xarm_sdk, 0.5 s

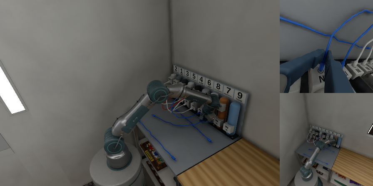R 684 -69 59, 11 40 -91, 0 91 41, 7. Base. Camera -55 -765 867, 33 82 -48, 89 -43 -13
arm.set_servo_cartesian([683.7, -68.8, 59.2, 155.9, 5.8, 177.1])
arm.set_gripper_position(66)
base.move(0.0, 0.0, 0.0)

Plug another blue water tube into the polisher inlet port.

arm.set_servo_cartesian([686.9, -68.5, 62.2, 155.8, 1.5, 177.0])
arm.set_gripper_position(42)
